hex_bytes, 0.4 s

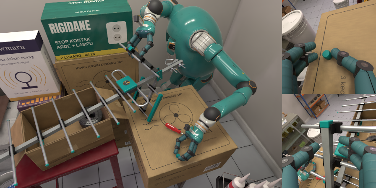R -16 446 649, -33 45 -83, -78 36 51, 36, tips 0 -27 146, 12 26 147, -12 26 147. L 172 806 385, -65 54 -53, -37 38 85, 26, tips 0 12 145, 12 -33 147, -12 -29 147. Camera 865, 0 73 68, 100 0 0

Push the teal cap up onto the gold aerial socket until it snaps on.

800800800800800800B5D800800800800800800800800800800800800800800800DD48008008008008008008008F67DB
